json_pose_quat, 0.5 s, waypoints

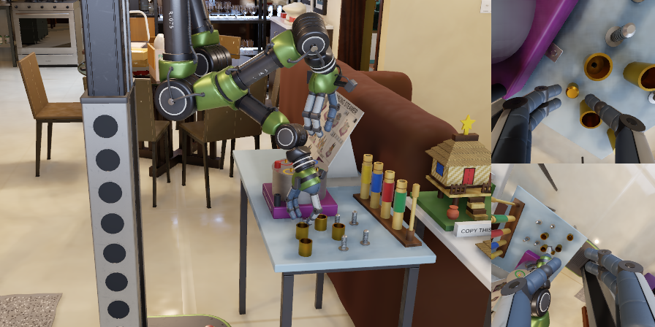R 411 -282 1121, 0 0 -100, -71 -71 0, 34, tips 0 -27 145, 12 25 147, -12 25 146. L 415 -102 803, -3 4 -100, 59 -81 -5, 34, tips 0 26 145, 12 -25 147, -12 -25 147. Base. Camera 103 -1559 1501, 9 94 -34, 100 -9 1
{"right": {"position": [0.411, -0.282, 1.121], "rotation": [0.002, 0.924, -0.382, 0.001], "gripper": 0.034, "thumb": [0.000, -0.027, 0.145], "index": [0.012, 0.025, 0.147], "middle": [-0.012, 0.025, 0.146]}, "left": {"position": [0.415, -0.102, 0.803], "rotation": [0.025, -0.951, -0.309, 0.007], "gripper": 0.034, "thumb": [0.000, 0.026, 0.145], "index": [0.012, -0.025, 0.147], "middle": [-0.012, -0.025, 0.147]}, "base": [0.000, 0.000, 0.000]}

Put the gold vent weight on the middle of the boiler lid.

{"right": {"position": [0.411, -0.283, 1.121], "gripper": 0.035, "thumb": [0.000, -0.027, 0.146]}, "left": {"position": [0.415, -0.102, 0.779], "rotation": [0.024, -0.950, -0.310, 0.007], "gripper": 0.017, "thumb": [0.000, 0.019, 0.145], "index": [0.012, -0.016, 0.147], "middle": [-0.012, -0.014, 0.147]}, "base": [0.001, 0.000, 0.000]}
